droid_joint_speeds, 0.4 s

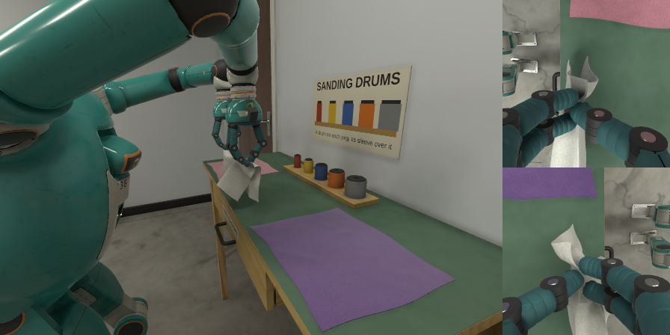R joints 118 59 -87 105 -72 83 69, 451 -117 1011, -1 -1 -100, -100 0 1, 0, tips 0 -11 143, 12 2 146, -12 4 145. L joints 111 56 -78 102 -76 88 70, 463 104 1011, 0 -1 -100, 100 0 0, 0, tips 0 -4 142, 12 -15 146, -12 -15 145. Torso joints 453. Base. Camera 276 -668 1160, 31 91 -28, 94 -33 -5

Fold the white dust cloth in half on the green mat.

[-0.13, -0.16, -0.04, -0.35, -0.04, -0.01, -0.23, 1.00, 0.000, 0.000, 0.000, 0.000, 0.000, 0.000, 0.000, 0.000, 0.000, -0.10, -0.17, -0.06, -0.39, -0.04, 0.00, -0.25, 1.00, 0.000, 0.000, 0.000, 0.000, 0.000, 0.000, 0.000, 0.000, 0.000, 0.000, 0.000, 0.000, 0.000]
